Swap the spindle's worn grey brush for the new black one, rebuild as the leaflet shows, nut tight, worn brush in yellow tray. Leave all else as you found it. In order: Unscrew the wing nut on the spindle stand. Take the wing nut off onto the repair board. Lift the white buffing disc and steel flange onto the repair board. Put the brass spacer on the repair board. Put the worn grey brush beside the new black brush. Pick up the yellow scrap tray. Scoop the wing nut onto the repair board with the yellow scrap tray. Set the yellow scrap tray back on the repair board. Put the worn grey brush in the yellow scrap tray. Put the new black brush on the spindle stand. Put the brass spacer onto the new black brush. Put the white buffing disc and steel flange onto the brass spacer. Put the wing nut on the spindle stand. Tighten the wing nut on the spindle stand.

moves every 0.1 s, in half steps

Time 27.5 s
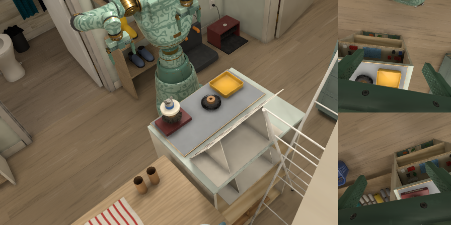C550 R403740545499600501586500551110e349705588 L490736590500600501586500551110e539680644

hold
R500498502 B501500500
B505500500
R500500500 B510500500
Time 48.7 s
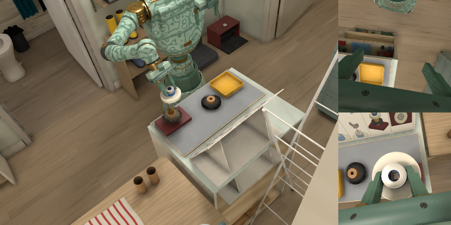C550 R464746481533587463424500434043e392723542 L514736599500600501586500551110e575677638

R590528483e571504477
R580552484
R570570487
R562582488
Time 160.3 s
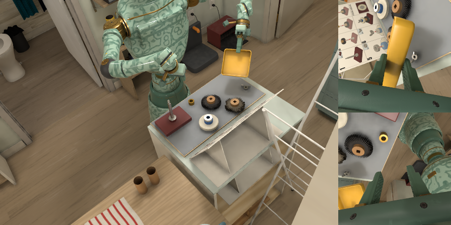C550 R472749506513591539405500532045e397718503 L547757546475564427521577561029e574727657

L469500485 B501517500
L471498487 B501517500
L471498487 B501517500
L469498485 B501517500
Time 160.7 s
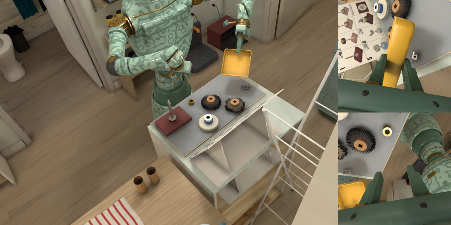C550 R478749509513591539405500532045e404718507 L547757546475564427521577561029e581728656

L468500483 B501517499
L467498485 B501517500
L467498485 B500518500
L469498485 B500518500
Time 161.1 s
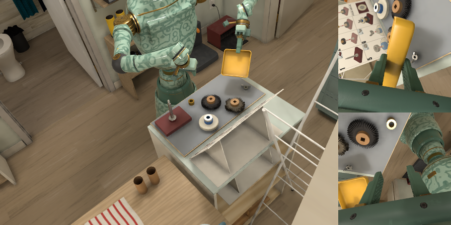C550 R485749513513591540405500532045e410718510 L547757546475564428521576561029e588729653

L469498485 B501518500
L467498485 B501518500
L468500483 B501518500
L467498485 B501517500
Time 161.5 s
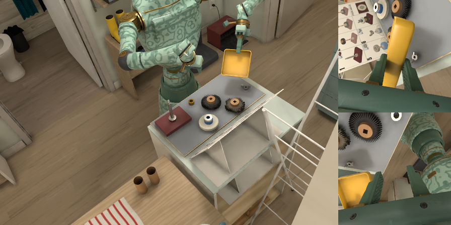C550 R492749516513591539405500532045e417718514 L547757546475564428521577561029e594731650

L469498487 B501517500
L469498487e497498472 B501517500
L469498485e497496470 B501517500
L469498485 B501517500
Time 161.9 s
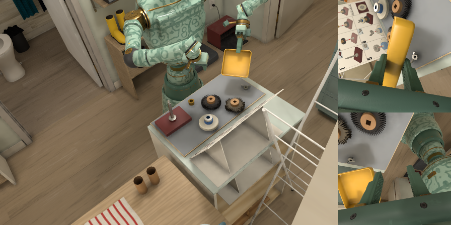C550 R498749520513591539405500532045e423718517 L547757546475564428521577561029e600731646

L469500487 B501517500
L471498487 B501516500
L473498487 B500515500
L473498487 B500515500
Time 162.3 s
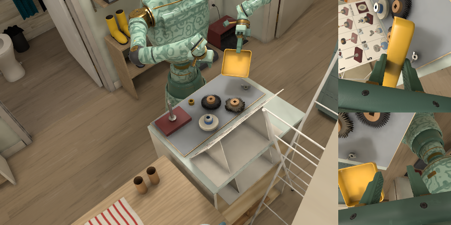C550 R504749523513591539405500532045e429718521 L547757546475564428521576561029e605731643

L473498487 B501515499
L475498487 B501514499
L477498488 B501514500
L475498489 B501513500
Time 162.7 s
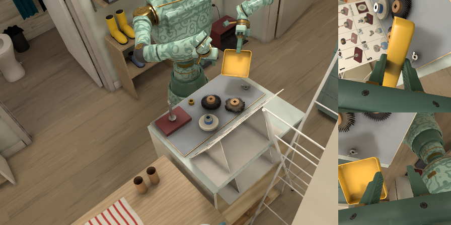C550 R509749526513591539405500532045e435718524 L547757546475564428521576561029e608732640

L477498490 B500512500
L477500490 B500512500
L479498492 B501511500
L483498492 B501510500
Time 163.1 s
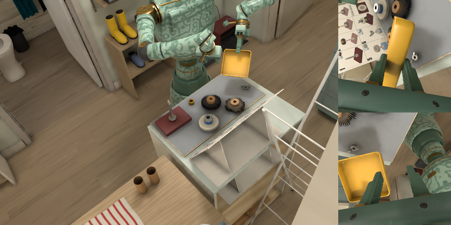C550 R514749529513591539405500533045e439718526 L547757546475564428521576561029e611732637

L483498490 B500509500
L483498492 B500509500
L484498496 B500508500
L488500497 B501507500
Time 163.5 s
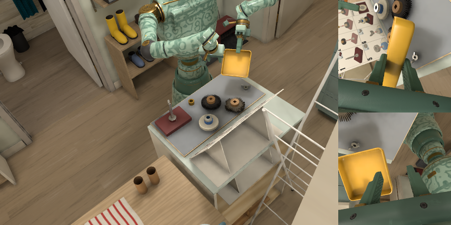C550 R517749530513591539405500532045e442718528 L547757546475564428521577561029e613732635

L490500495 B501506500
L490498495 B500506500
L490498497 B500505500
L492498499 B500504500
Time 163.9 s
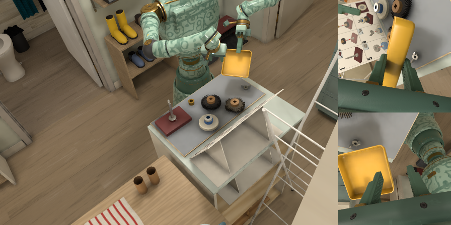C550 R519749531513591539405500532045e445718529 L547757546475564428521577561029e614732635

L494498497
B500502500
L496498500
hold
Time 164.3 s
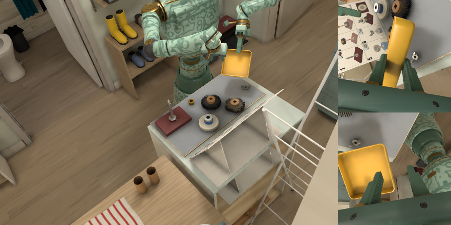C550 R520749532513591539405500533045e445718529 L547757546475564428521577561029e614732634

hold
hold
R507514507500500500491
R517528514
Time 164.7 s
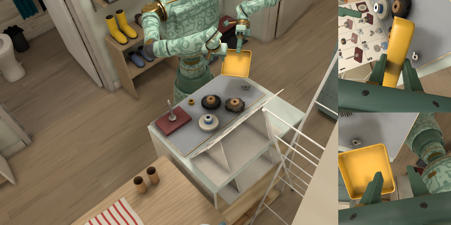C550 R520750532513591539405500533037e446718529 L547757546475564428521577561029e614732634

R524542523
R528550525498500500500
R522544522
R516532518
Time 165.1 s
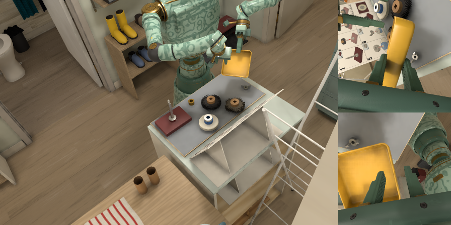C550 R526760537513591539405499533036e449725530 L547757546475564428521576561029e614732634

R510526517
R506522519
R504520517
R505518515
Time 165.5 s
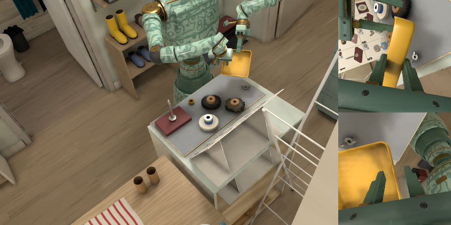C550 R527765540513591539405500532036e450728530 L547757546475564428521577561029e614732634

R503510508
hold
R500498502
R500498502500500500464
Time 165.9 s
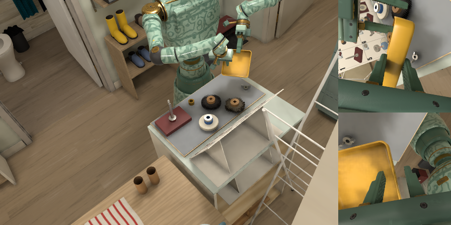C550 R528767541513591539405500533036e450729530 L547757546475564428521577561029e614732634

hold
hold
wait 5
R500500502
hold
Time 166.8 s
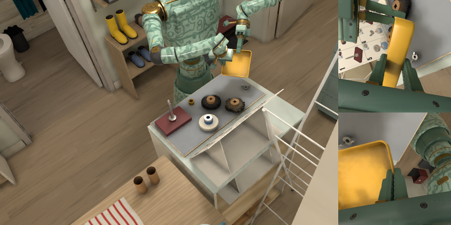C550 R528767541513591539405500533002e450729530 L547757546475564428521576561029e614732634

hold
L498498500500500500523
hold
hold
L500500502
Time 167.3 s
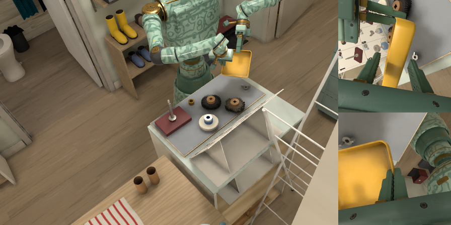C550 R528767541513591539405499533002e450729530 L547757546475565428521576561052e614732634

L502498504
R500498502 L506486519
L511470533
L519460550
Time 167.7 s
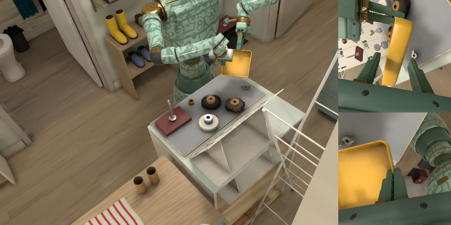C550 R528767541513591539405499533002e450729530 L548754550475565428521576561052e616730637

L530456561502500498500
L547470571510500497500
R500500500498498500500 L562486577517500494500
R496504498494492499500 L572496582521500494500
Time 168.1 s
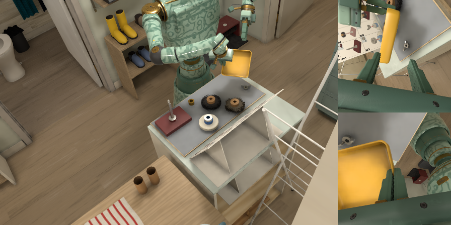C550 R528767541513591539405500532002e451729530 L558747564477569432523572565052e621724651

R490508495488486499500 L574496582521500494500
R485514492482480496500 L574496582521500492500
R481520488480474496500 L574496582521500492500
R481522486478470498500 L574496582521500494500
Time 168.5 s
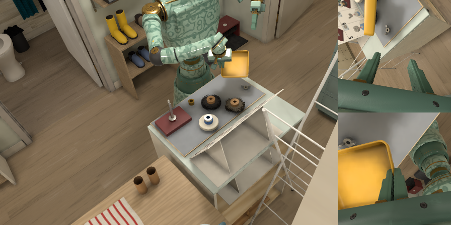C550 R525770540510595530402504518002e449731530 L574747581481579442526561575052e623720672

R481522486476470498500 L570498578521500494500
R483520488476470498500 L556498562517500494500
R481520486476470496500 L538498542513500495500
R481522486476470496500 L520498522
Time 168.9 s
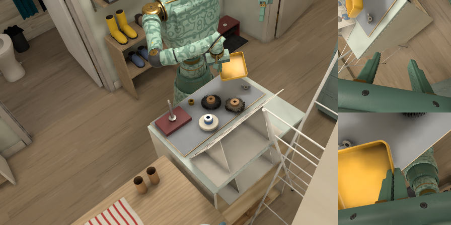C550 R522775537507599515400508494002e447734531 L585746594484586451528551581052e622718685

R481522486476470498500
R483520486476470498500 L502500500502500500500
R483520486476470496500 L500500500
R483520486476470496500
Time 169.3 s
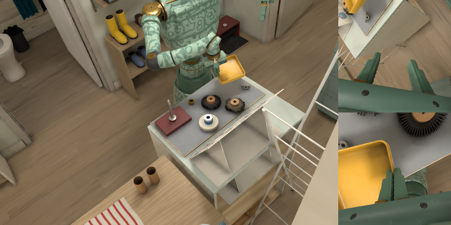C550 R518780533508600499405507471002e443739531 L587746595484587453528550582052e622718686

R483520486476470498500
R485518486476470498500
R487520489478470496500
R491534487482476496500
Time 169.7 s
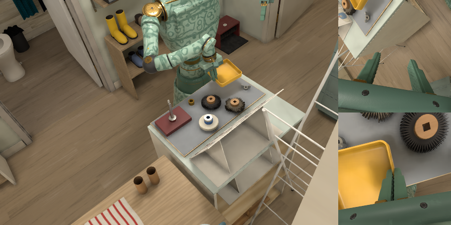C550 R515784531512598484414503449002e437744533 L586746595484587453528550582052e622718686

R493548485486484499500e482550518
R499552488492490499500
R503546492
R502526496
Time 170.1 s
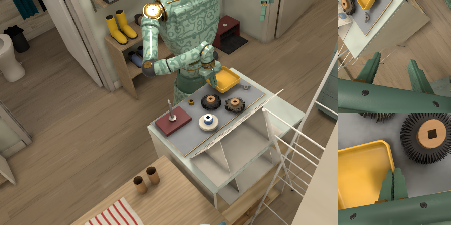C550 R514794528515597479419500442002e435753536 L586746595484587453528550582052e622718686

R500508500
hold
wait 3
L502500502
hold
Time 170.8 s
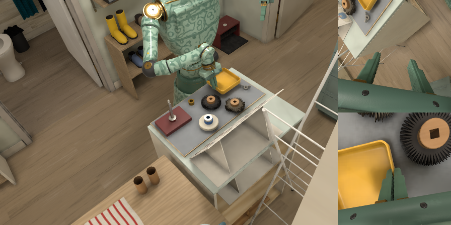C550 R514796528515597479418500442002e435754537 L587746595484587453528550582052e622718686

hold
hold
R500508500
R500518500
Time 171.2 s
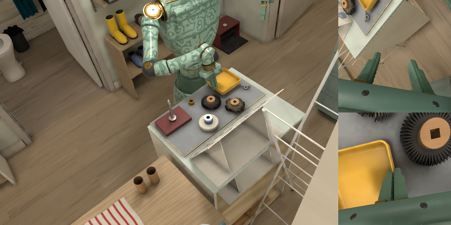C550 R514797528515597479418500442002e435754537 L587746595484587453528550582052e622718686

R500522502
R500520502
R500512500
hold
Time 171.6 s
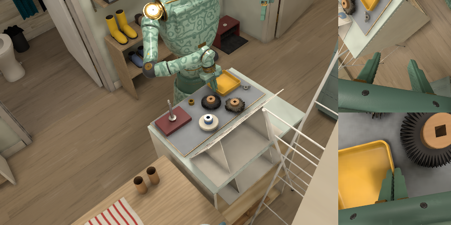C550 R515800528515597479418500442002e435757538 L587746595484587453528550582052e622718686

hold
R498502502498500498518
hold
R500502500500500500500
hold
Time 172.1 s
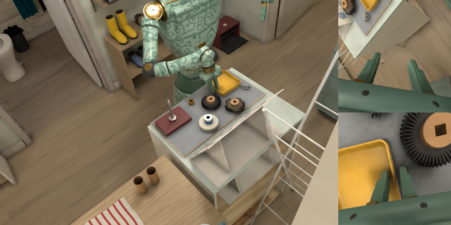C550 R514800528515597479418500442020e435757538 L587746595484587453528550582052e622719686

R500496500
R498476502
R498450502
R500422500
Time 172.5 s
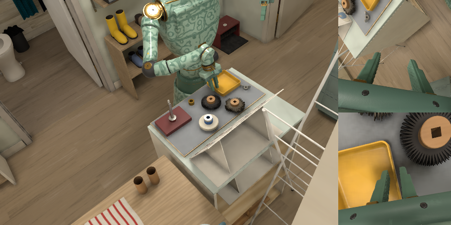C550 R514795528515597479418500442020e435754537 L587746595484587453528550582052e622719686

R505408492498500500540
R526430462494498495540
R549466433489494491540
R561498414487492489512
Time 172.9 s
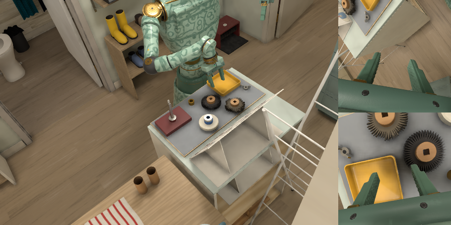C550 R520782520519595475420500441065e439747534 L587746595484587453528550582052e622718686

R564512408483492488500
R564518408481494486500
R559520416481494486500
R543526438483494488500
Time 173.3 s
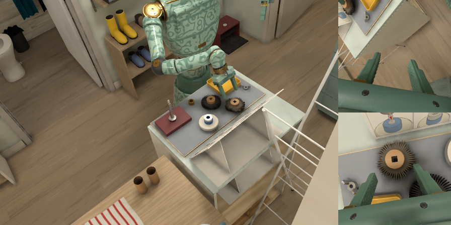C550 R533785502528590467423500437068e449751536 L587746595484587453528550582052e622718686

R524530466487494491500
R509520487
hold
R500502500498500498500
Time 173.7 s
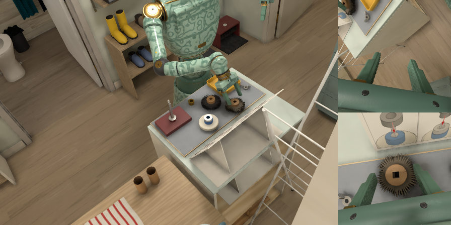C550 R536789497532587463424500435068e450754537 L587746595484587453528550582052e622718686

hold
hold
R498512500
R500524498
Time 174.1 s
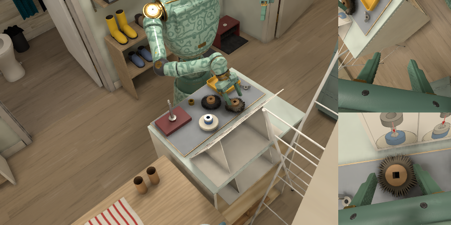C550 R536791497533587462424500435068e450755537 L587746595484587453528550582052e622718686

R500528498
R502524500
R500514500
hold
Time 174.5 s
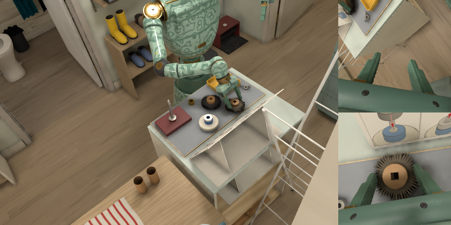C550 R537796497533587462424500435068e450757538 L587746595484587453528550582052e622719686

hold
R500498502500500500464
hold
hold
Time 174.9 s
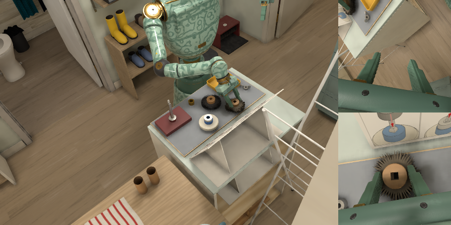C550 R536796497533587462424500435043e450757538 L587746595484587453528550582052e622718686

hold
R498496500
R498478500e502498500
R497458506
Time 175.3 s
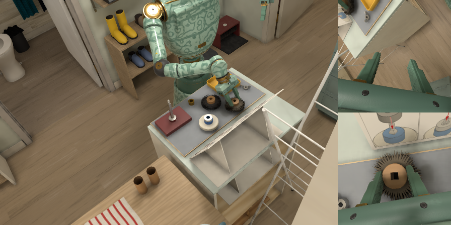C550 R536793497533587463424500435042e450757538 L587746595484587453528550582052e622718686

R495446534
R486444561
R479456584
R478472596
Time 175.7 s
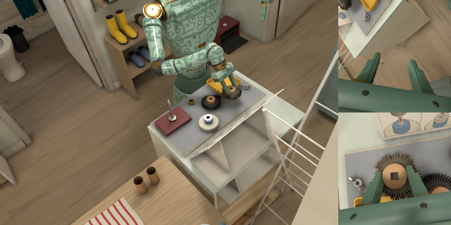C550 R533782510533586462424500435042e446754537 L587746595484587453528550582052e622718686

R477490602
R477500602
R478506596
R481508587
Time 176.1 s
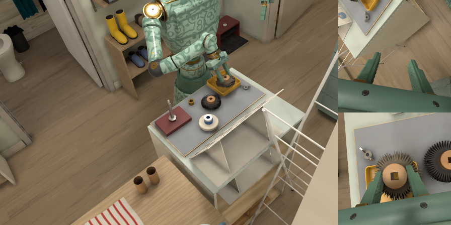C550 R529782531533586462424500435042e443755537 L587746595484587453528550582052e622718686

R485514563
R492516539
R496512520
hold
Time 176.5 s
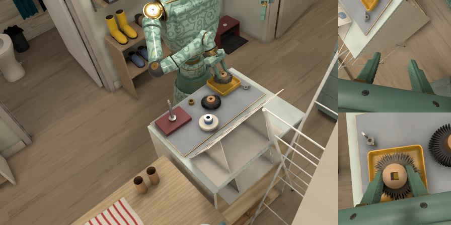C550 R527784538533586462424500435042e443757538 L587746595484587453528550582052e622718686

hold
hold
R500514500
R500530500e495526514
R500536500
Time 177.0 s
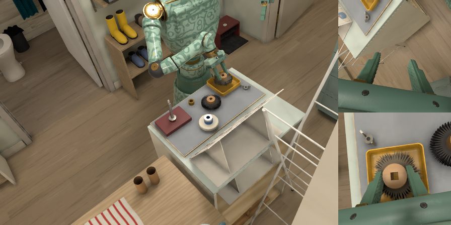C550 R527788538533587462424500435042e442759539 L587746595484587453528550582052e622718686

R500534500
R500528500
R500522502
R498512502
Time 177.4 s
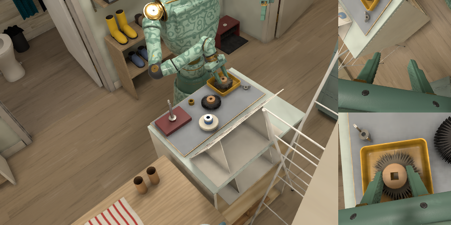C550 R527794538533587462424500435042e441763541 L587746595484587453528550582052e622718686

hold
hold
R500502500500500500518
hold
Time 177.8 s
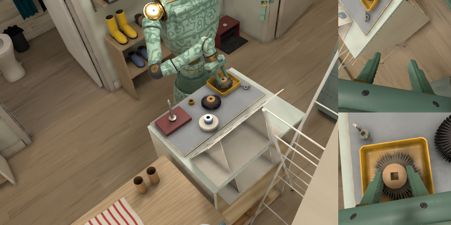C550 R527794538533586462424500435044e441763541 L587746595484587453528550582052e622718686

hold
hold
R498496500
R498476500
R495456493500500500508
